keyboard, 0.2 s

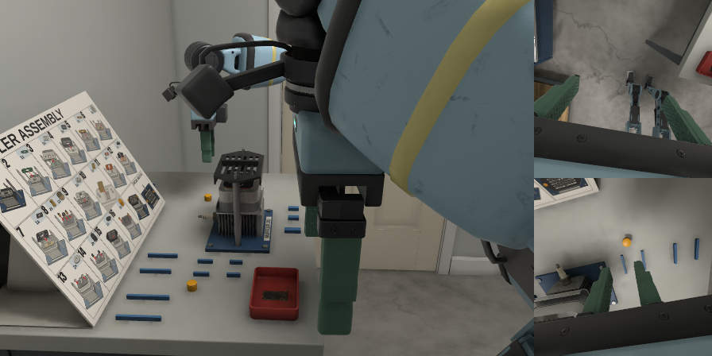R -133 351 965, 0 100 0, 5 0 100, 30. L 43 190 288, 0 100 0, 1 0 100, 110. Base. Camera 471, 0 39 92, 100 0 0

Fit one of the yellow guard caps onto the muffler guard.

R> a5 f39 w8
